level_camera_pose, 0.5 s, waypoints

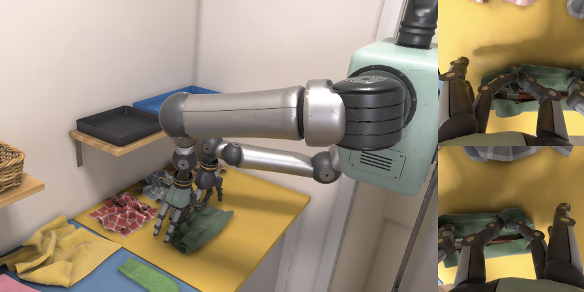R 1 712 1094, -7 100 5, 55 0 84, 0, tips 0 -20 145, 23 84 143, 0 -2 144, -23 78 145. L -73 712 978, -6 100 4, 54 -1 84, 0, tips 0 21 144, 23 -78 145, 0 4 143, -23 -84 143. Base. Camera 1549, 3 41 91, 100 -8 0
R500678524493600505555500584000t500500500i500500500m500500500r500500500 L482678495494600504554499584000t500500500i500500500m500500500r500500500 B500500500

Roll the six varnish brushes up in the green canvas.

R494680528493600505555500584000t500521491i500504497m500477484r500501500 L476680499494600504554500584000t500480492m500522484r500495497
